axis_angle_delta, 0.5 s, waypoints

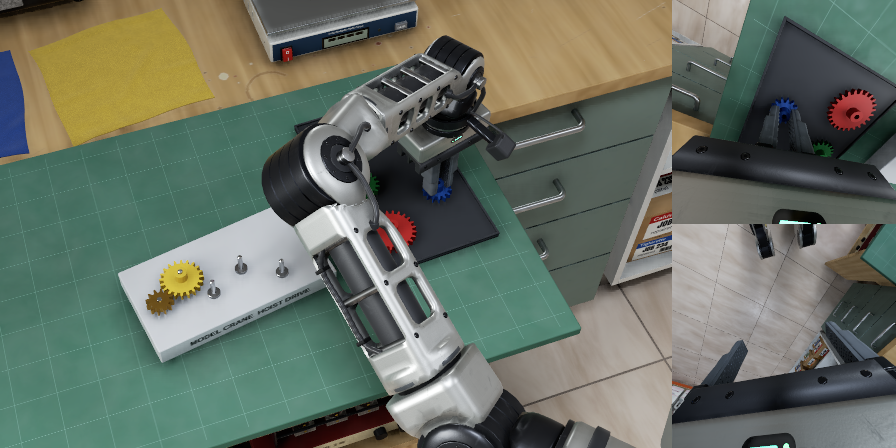R 398 -65 279, 0 0 -100, 0 100 0, 110. L 432 437 29, 0 0 -100, -90 43 0, 15. Base. Camera -393 126 1088, 52 30 -80, 49 -87 0

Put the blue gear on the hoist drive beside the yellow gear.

left position: -0.2 0.1 2.7; rotation: -0.32 0.81 -0.49 0.1; gripper: 0.0
